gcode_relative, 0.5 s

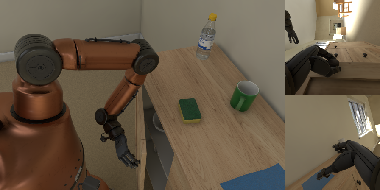R 518 0 1095, 51 84 -19, 84 -44 33, 81, tips 13 -10 103, 18 89 104, 3 90 105, -11 90 102. L 302 222 703, 77 3 -64, -38 83 -42, 23, tips 12 -21 104, 14 -57 105, 3 -56 106, -11 -50 102. Camera 502 -141 1548, -30 61 -74, 88 47 3

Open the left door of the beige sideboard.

T1 G91 G1 X0.2 Y0.3 Z0.0
T2 G91 G1 X-72.2 Y-30.4 Z0.3 A0.2 B-0.2 C-10.6 S7.6
